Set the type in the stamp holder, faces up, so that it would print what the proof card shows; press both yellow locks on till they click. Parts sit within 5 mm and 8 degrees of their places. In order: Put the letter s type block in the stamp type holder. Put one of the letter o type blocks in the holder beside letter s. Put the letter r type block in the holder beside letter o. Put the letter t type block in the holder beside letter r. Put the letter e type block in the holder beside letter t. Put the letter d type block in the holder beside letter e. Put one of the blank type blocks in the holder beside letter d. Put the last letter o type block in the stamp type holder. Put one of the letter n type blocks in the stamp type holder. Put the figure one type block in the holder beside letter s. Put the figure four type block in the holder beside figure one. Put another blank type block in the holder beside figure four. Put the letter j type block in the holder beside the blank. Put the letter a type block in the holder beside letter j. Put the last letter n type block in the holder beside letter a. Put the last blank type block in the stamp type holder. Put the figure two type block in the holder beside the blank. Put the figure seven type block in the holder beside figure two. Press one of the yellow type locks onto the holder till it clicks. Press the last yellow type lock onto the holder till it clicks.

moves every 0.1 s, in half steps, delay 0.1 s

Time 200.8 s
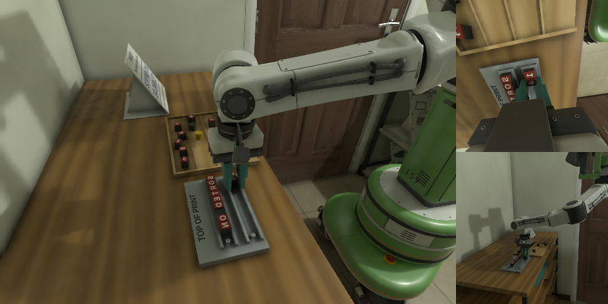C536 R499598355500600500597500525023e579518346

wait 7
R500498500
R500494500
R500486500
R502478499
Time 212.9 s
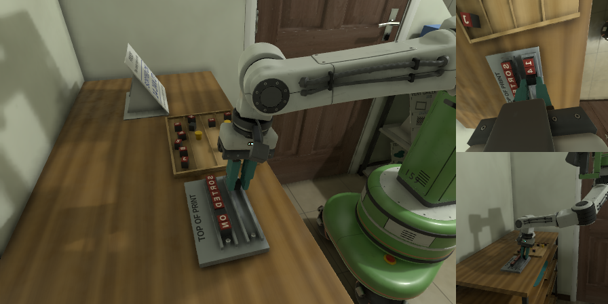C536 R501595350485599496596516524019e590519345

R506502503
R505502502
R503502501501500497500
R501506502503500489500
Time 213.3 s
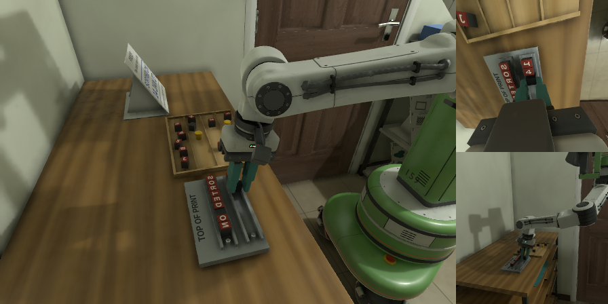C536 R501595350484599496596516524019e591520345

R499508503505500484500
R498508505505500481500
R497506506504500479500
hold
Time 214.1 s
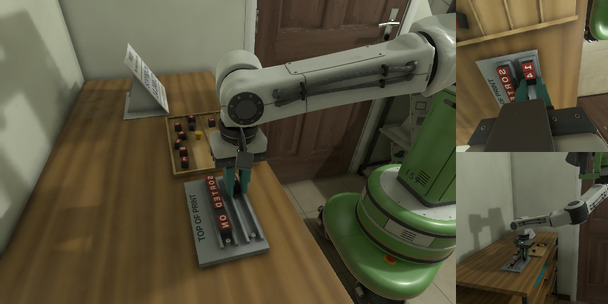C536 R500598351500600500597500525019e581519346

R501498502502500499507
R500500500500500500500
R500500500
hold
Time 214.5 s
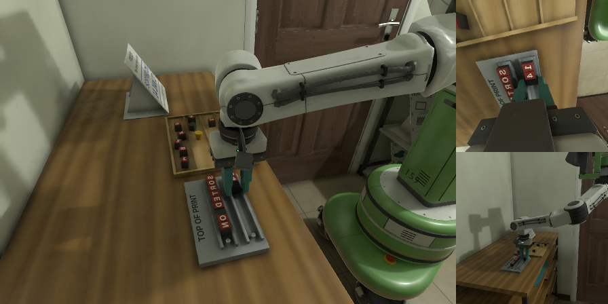C536 R500598351500600500597500525026e580519346

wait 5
R500498500
R500496500
R500492500
R500484500
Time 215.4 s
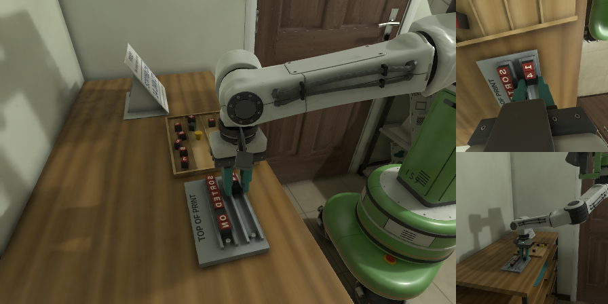C536 R500597351500600500597500525026e580519346

R500474500
R499468503
R498470504500498500500e496478493
R489474509500490500500
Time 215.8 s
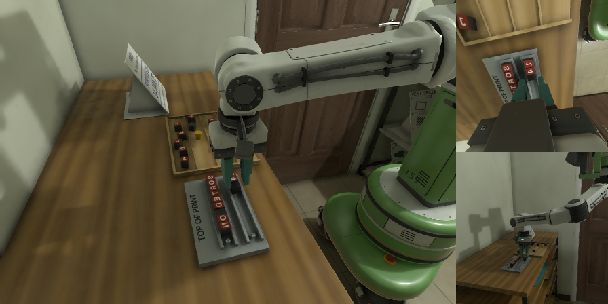C536 R500592351500600500597500525026e581516345

R479480516500478500500
R466484529500460500500
R454490537500444500500
R441494550500432500500
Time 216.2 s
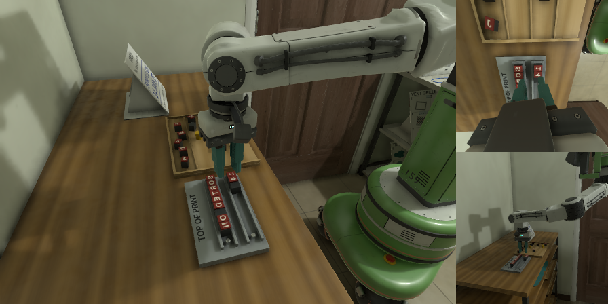C536 R494588356500600500589500546026e577514346

R433498556500424500500e427512530
R429504561500420500500e423510534
R429508557500422500500e424512541
R437512552500428500500e436514541
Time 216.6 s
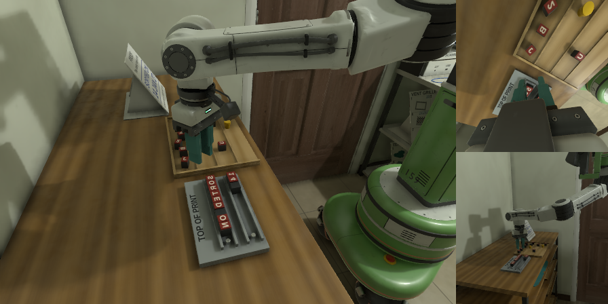C536 R480588368500600500550500586026e562517352

R449514543500436500500e447512537
R462514531500452500500
R475512521500468500500
R490506510
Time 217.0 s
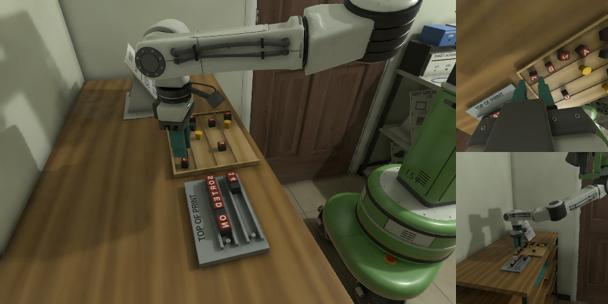C536 R469591376501600500511500599026e550519359

R498500504499496503500
hold
R500500500500500500500
hold
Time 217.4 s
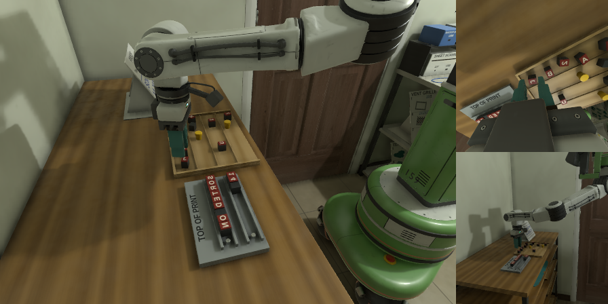C536 R469591376500600500506500600026e549520361

hold
hold
R502516499500498500500
R502532499
R502536499500498500500
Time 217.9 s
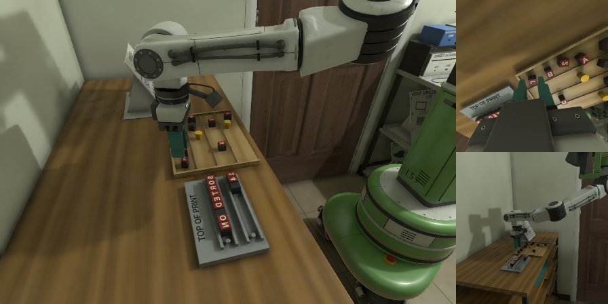C536 R469593376500600500506500600026e549521361

R502528499
R503516501
hold
hold
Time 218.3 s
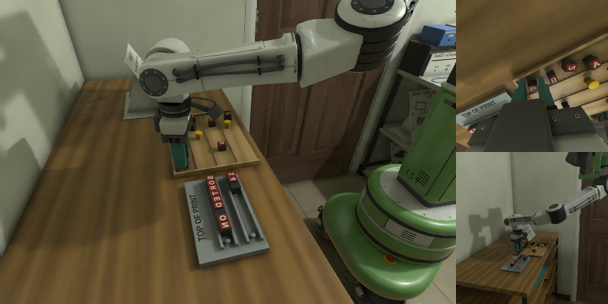C536 R469599376500600500505500600026e549524363

R500498500500500500474
hold
R500500500
hold
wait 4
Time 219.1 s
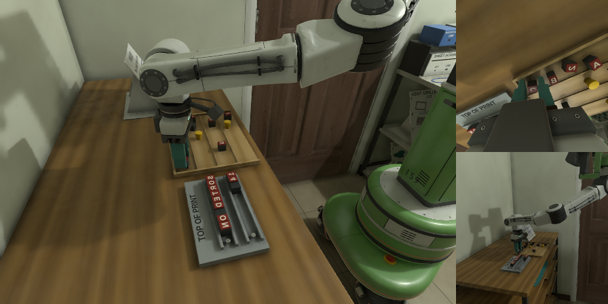C536 R469599376500600500505500600023e549524363

hold
hold
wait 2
R500486500
R500470500
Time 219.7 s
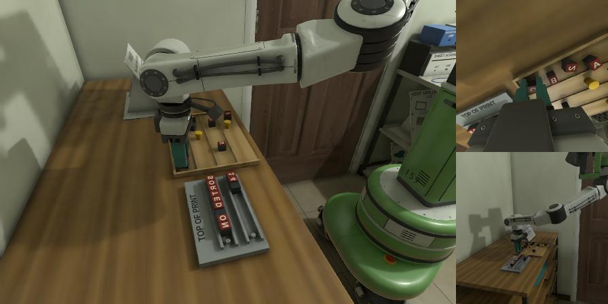C536 R469599376500600500505500600019e549524363

R500460500
R500460500e500476488
R500462500
R502466496500498500500
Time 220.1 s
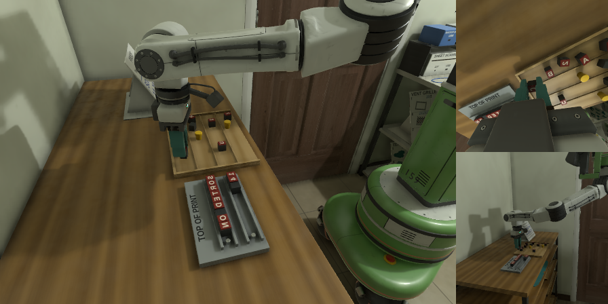C536 R469591376500600500505500600019e549520361

R509476492500488500500
R519482485499474503500
R529488474500452504500
R539494464501432506500e550512474
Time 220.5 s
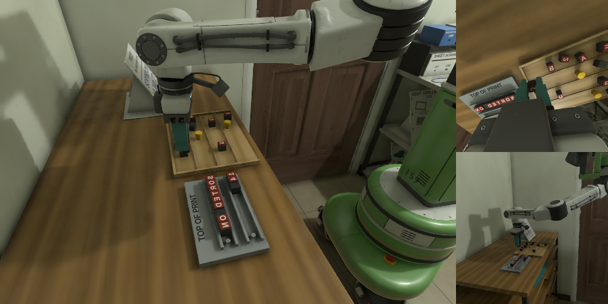C536 R472586374498600500491500600019e552518358

R548498455501416506500e567516471
R555500448502408508500e577524474
R561500445505406509500e582528479
R561500445507404508500e582530486
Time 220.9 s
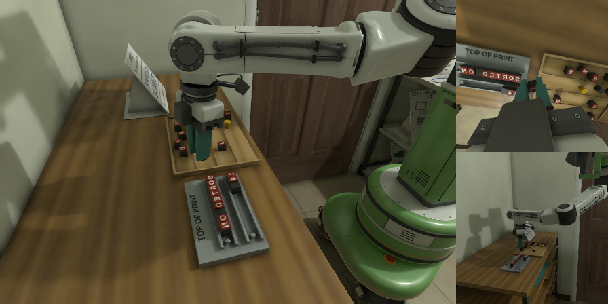C536 R482585364493600499434497575019e566522352

R561504445507404508500e580532491
R559508446508406509500e578536500
R552510450508412509500e570536506
R544512459508424507500e554534511
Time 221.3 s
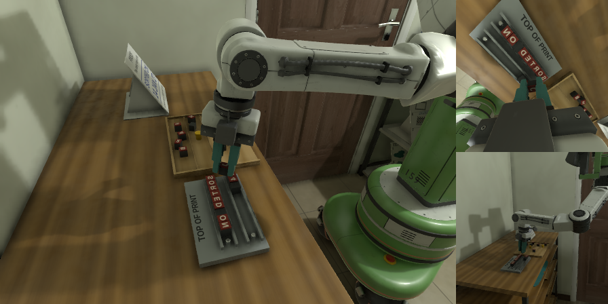C536 R495587352487599497402488514019e584529351

R530514472507444505500e538528511
R520512482504464502500e526518509
R509506492501482502500
R503502498
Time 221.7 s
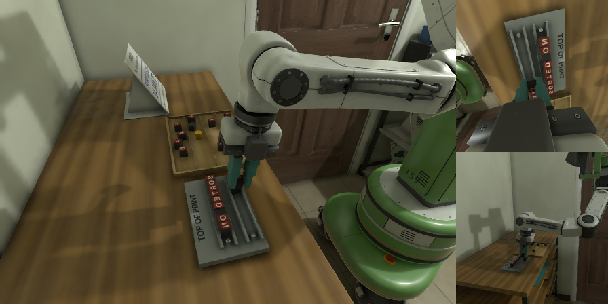C536 R501589346485599497404485476019e593535353

hold
hold
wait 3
R500518500500500500504
R501534502
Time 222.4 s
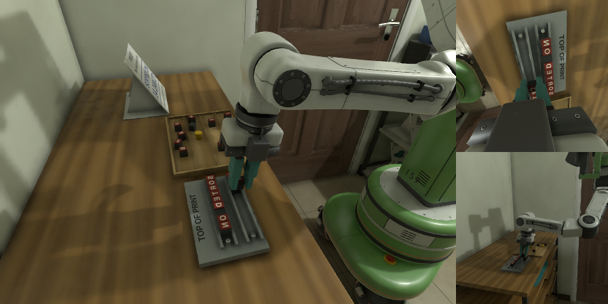C536 R502590346485599496404484476019e593536353

R501530502
R501516502
R503506501
R505502502
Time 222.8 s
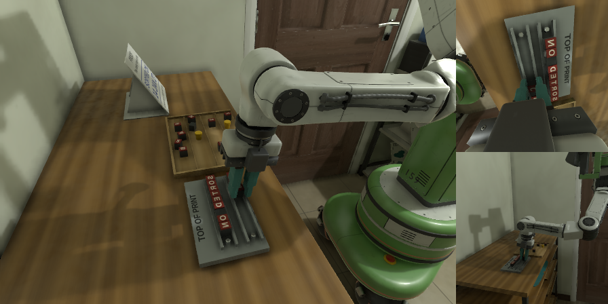C536 R502595347485599496404485475019e593538355

R505500502
R503502501501500497500
R503506501501500490500
R499508503503500485500
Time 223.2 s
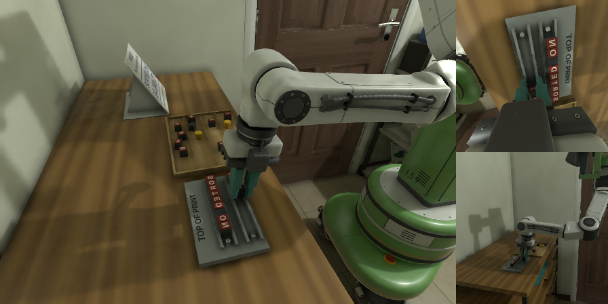C536 R502596346485599496404485475019e594539355

R498508505504500479500
R497508506506500478500
R498506505504500486500
hold
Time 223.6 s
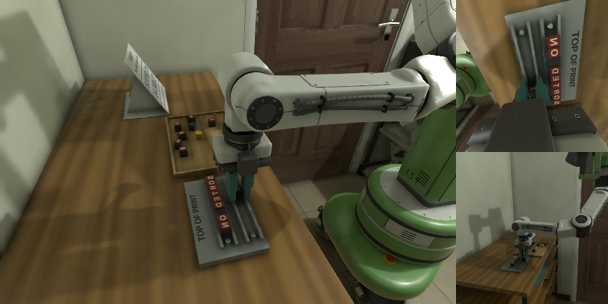C536 R501598347499600500403499475019e585536354

R500498500
hold
R500498500500500500510
hold
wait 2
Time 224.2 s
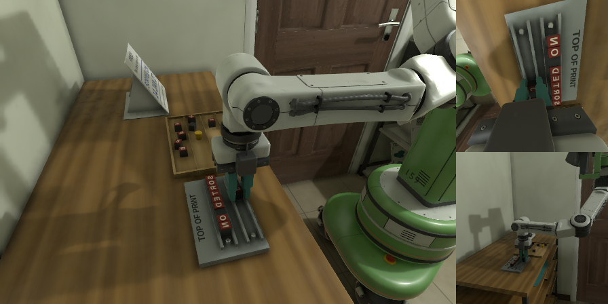C536 R501598347500600500403500475020e584536354

hold
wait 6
R500496500
R500492500
R500484500e501488493
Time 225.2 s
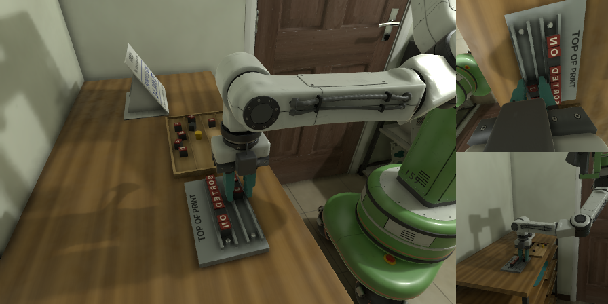C536 R501597347500600500403500475029e584536354

R501474502
R501470502
R498470504500502500500
R495474507500512500500
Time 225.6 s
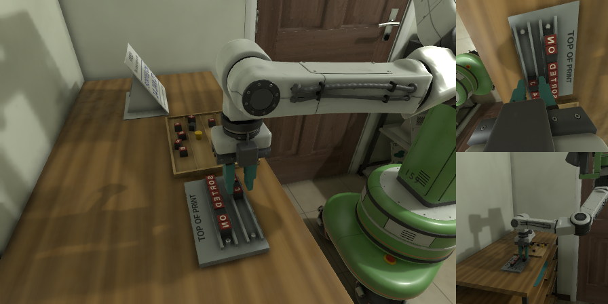C536 R501592348500600500403500475029e584533353

R491478517500526500500
R484486528500546500500
R476490539500564500500e474478494
R469494547500578500500
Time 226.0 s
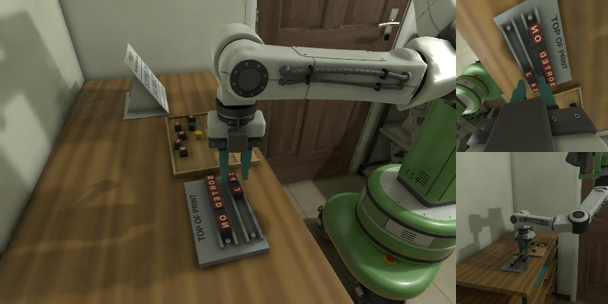C536 R498588352500600500400500501029e582531352

R466496554500586500500
R464498557500590500500
R465500559500590500500e454480503
R465500559500590500500e452478504
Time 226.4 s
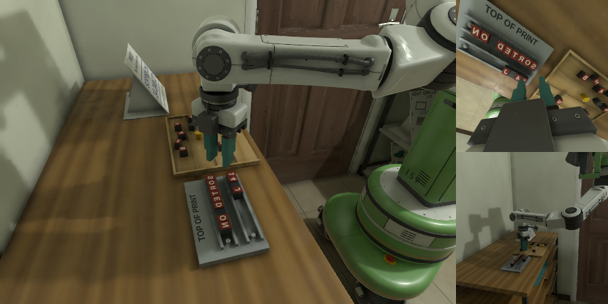C536 R491587364500600500421500561029e574527352

R464498557500590500500e450480510
R464498557500592500500e451484514
R464500557500592500500e453484515
R464500557500590500500e450482517
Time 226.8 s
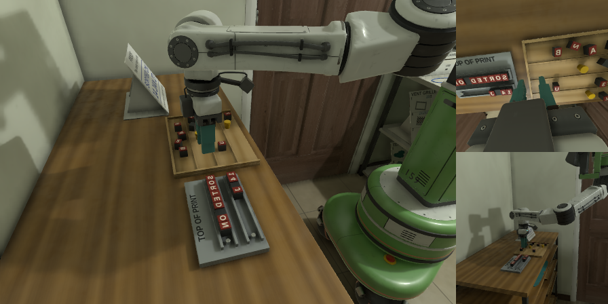C536 R483587376500600500477500597029e564522353

R464498557500590500500e449482520
R464498557500590500500e451484523
R465500556500590500500e450486526
R464504557500590500500e451490530
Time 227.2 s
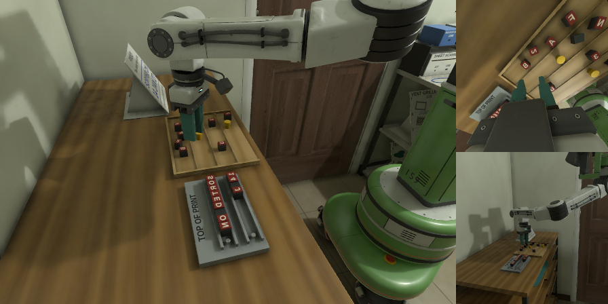C536 R475587388500600500543500590029e552519358

R464510557500590500500e452490532
R470512552501584502500
R475514542501574502500
R482514529500554500500
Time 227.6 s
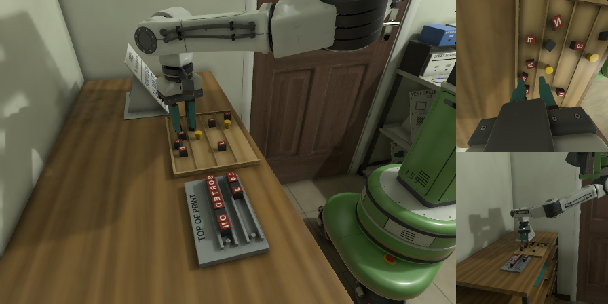C536 R467589400500600500588500547029e542517364

R489510520500534500500
R494504510500516500500
hold
R500500500
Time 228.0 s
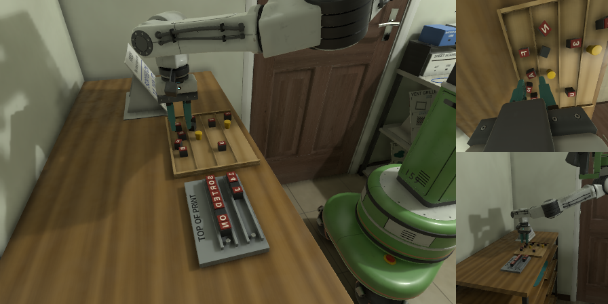C536 R465591403500600500597500526029e538517368

hold
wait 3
R500516500
R500532500
R500536500
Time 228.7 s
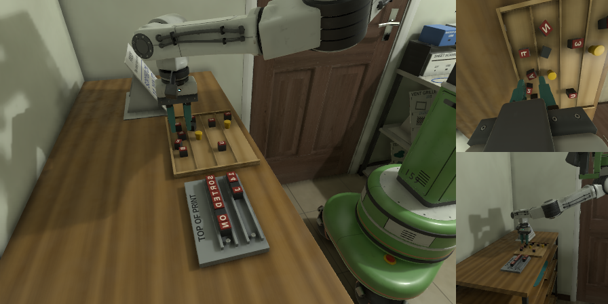C536 R465594403500600500596500526029e538518368

R502528499
R502516499
hold
hold
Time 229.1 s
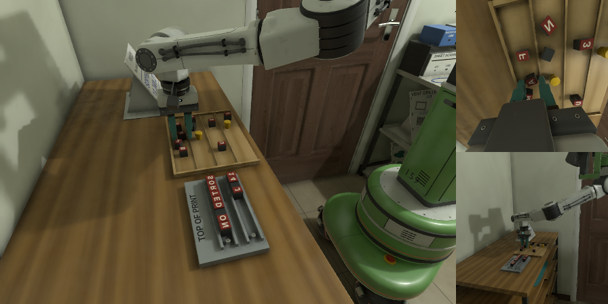C536 R465599403500600500596500526029e538521370

R500500500500500500471
hold
hold
hold
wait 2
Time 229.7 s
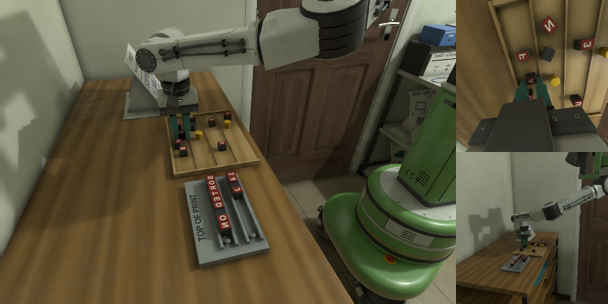C536 R465599403500600500596500526019e538521370

hold
hold
R501486502e499486494
R501472502
R500460500
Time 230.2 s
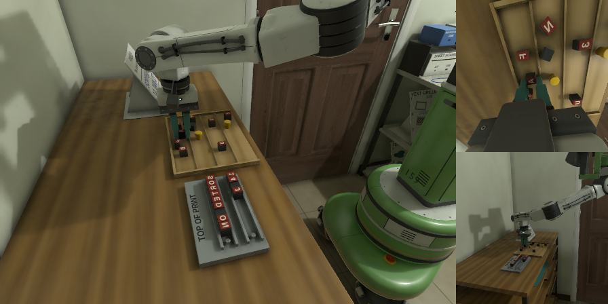C536 R465597403500600500596500526019e538520369

R499458498
R502462499
R504468495
R508474486501500502500
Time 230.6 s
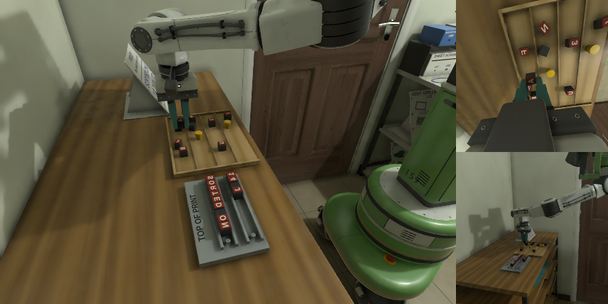C536 R465589403500600500596500526019e538516367

R515482473499500503500
R525488456499502503500
R537494440499502503500e553492456
R548498422498500505500e567490448
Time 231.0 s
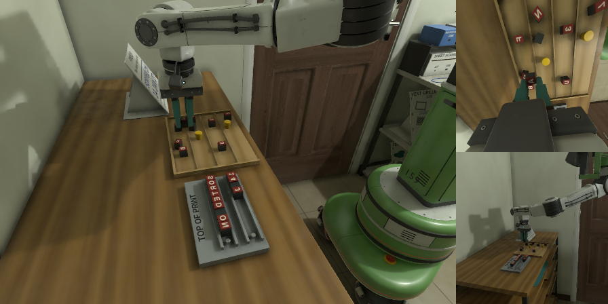C536 R470586396498600500597502526019e543515362

R555500411498500505500
R557500406498500505500
R557500406498500505500
R557500406499500507500
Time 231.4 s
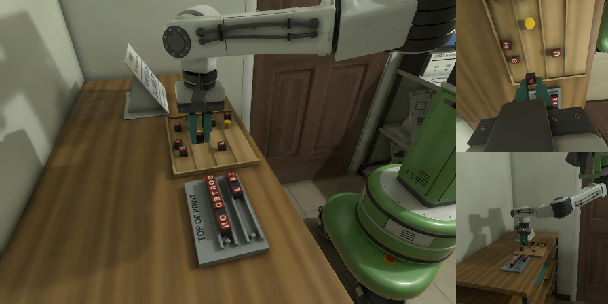C536 R481586377494600499596507526019e560514352

R557500406499500507500e587492467
R556502404497500506500
R555506407497502506500
R550512419498502505500
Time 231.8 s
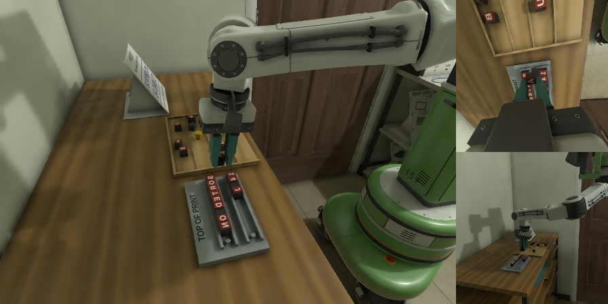C536 R494586356488599497596512525019e579513345

R540514433498500505500
R528512452
R521510468498500501500
R509506483498500501500
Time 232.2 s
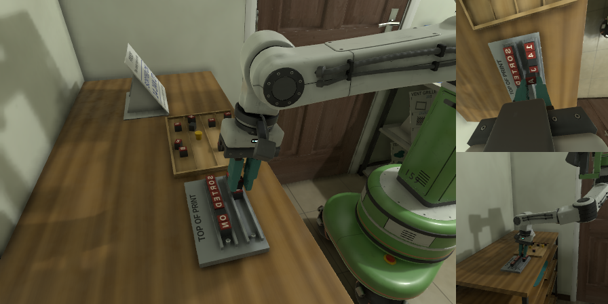C536 R502589343485599497596515525019e591515343

hold
R500500500
hold
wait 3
R500516500500500500504
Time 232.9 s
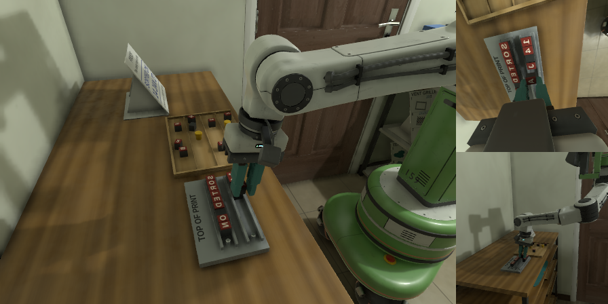C536 R503590342485599496596516524019e593515343

R501532497e498510504
R502530499
R502516499
R505508502
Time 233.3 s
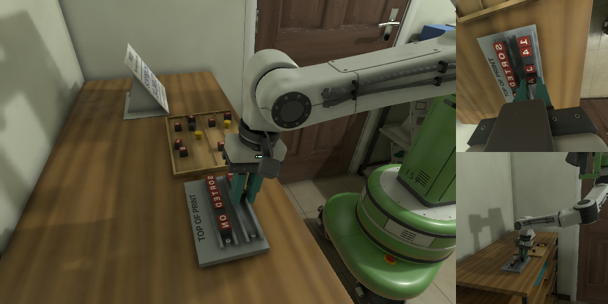C536 R503595342485599496596516525019e592517344

R507502501
R505500502502500499500
R503502501502500496500
R503504501501500490500
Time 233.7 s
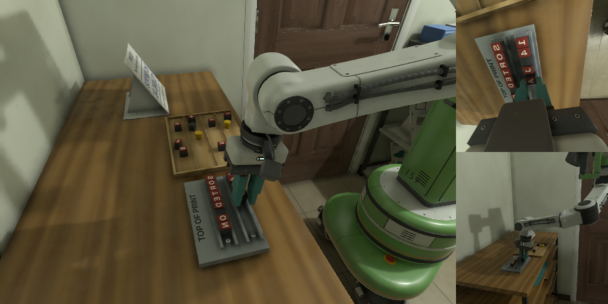C536 R503595342484599496596516525019e593518344

R501508502503500485500
R498510505505502481500
R497508506504502479500
R498504505503500485500
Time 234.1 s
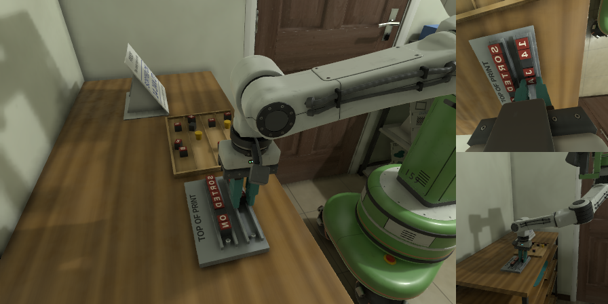C536 R503597342495600499597505525019e587517345

hold
hold
R500498500500500500510
R500500500500500500507
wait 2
